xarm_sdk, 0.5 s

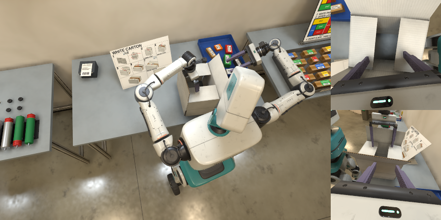R 429 -338 303, 18 83 -53, 98 -21 0, 70. L 448 -94 237, 1 -24 -97, -100 0 -1, 128. Base. Camera -105 342 1264, 38 -18 -91, -39 -92 1
right.set_servo_cartesian([429.3, -338.4, 302.7, 180.0, -58.2, 77.7])
right.set_gripper_position(468)
left.set_servo_cartesian([448.4, -93.8, 236.8, -179.7, -13.8, -90.1])
left.set_gripper_position(850)
base.move(0.0, 0.0, 0.0)

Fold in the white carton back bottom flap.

right.set_servo_cartesian([441.8, -283.2, 302.8, 180.2, -48.6, 77.6])
left.set_servo_cartesian([448.7, -93.9, 234.1, -179.7, -13.9, -89.9])
base.move(-0.2, -0.1, 0.0)
